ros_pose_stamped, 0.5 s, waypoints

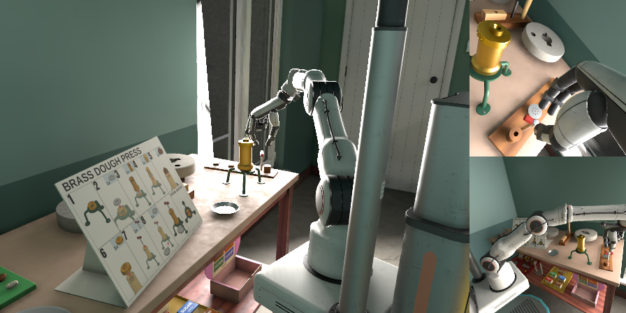R 652 -395 138, 0 0 -100, 76 65 0, 28, tips 22 42 176, 33 92 178, 9 91 178, -14 57 94, -30 56 85. Base. Camera -324 776 548, 66 -68 -30, -71 -70 2
pose: {position: {x: 0.6517, y: -0.3947, z: 0.1384}, orientation: {x: 0.416, y: 0.909, z: 0.001, w: 0.000}}
gripper: {position: 0.0281}
thumb: {thumb_x: 0.0216, thumb_y: 0.0418, thumb_z: 0.1765}
index: {index_x: 0.0334, index_y: 0.0916, index_z: 0.1781}
middle: {middle_x: 0.0086, middle_y: 0.0909, middle_z: 0.1782}
ring: {ring_x: -0.0144, ring_y: 0.0569, ring_z: 0.0941}
little: {little_x: -0.0304, little_y: 0.0558, little_z: 0.0850}
base: {forward: 0.0000, left: 0.0000, turn_left: 0.000}

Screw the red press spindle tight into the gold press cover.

pose: {position: {x: 0.6524, y: -0.3940, z: 0.0964}, orientation: {x: 0.416, y: 0.910, z: 0.001, w: 0.000}}
gripper: {position: 0.0280}
thumb: {thumb_x: 0.0215, thumb_y: 0.0413, thumb_z: 0.1766}
middle: {middle_x: 0.0086, middle_y: 0.0908, middle_z: 0.1782}
ring: {ring_x: -0.0147, ring_y: 0.0568, ring_z: 0.0935}
little: {little_x: -0.0300, little_y: 0.0558, little_z: 0.0851}
base: {forward: 0.0001, left: -0.0002, turn_left: 0.000}
